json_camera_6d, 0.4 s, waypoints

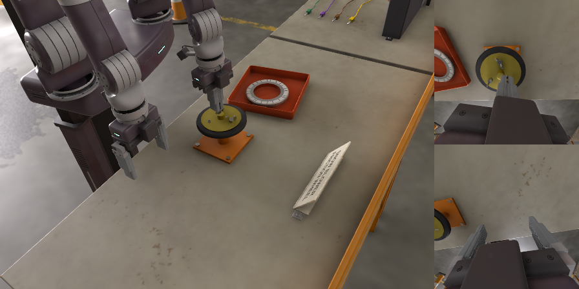R -156 29 812, 9 72 69, -57 61 -55, 94. L -1 -104 970, 11 72 68, -73 52 -44, 3. Base. Camera 750, -9 -72 -69
{"right": {"position": [-0.156, 0.029, 0.812], "rotation": [0.816, 0.341, -0.468, -0.571, 0.605, -0.554], "gripper": 0.094}, "left": {"position": [-0.001, -0.104, 0.970], "rotation": [0.673, 0.454, -0.584, -0.732, 0.524, -0.435], "gripper": 0.003}, "base": [0.000, 0.000, 0.000]}

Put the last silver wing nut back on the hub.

{"right": {"position": [-0.156, 0.029, 0.812], "rotation": [0.816, 0.340, -0.468, -0.571, 0.606, -0.555], "gripper": 0.094}, "left": {"position": [-0.025, -0.100, 0.972], "rotation": [0.663, 0.470, -0.584, -0.743, 0.512, -0.432], "gripper": 0.000}, "base": [0.000, 0.000, 0.000]}
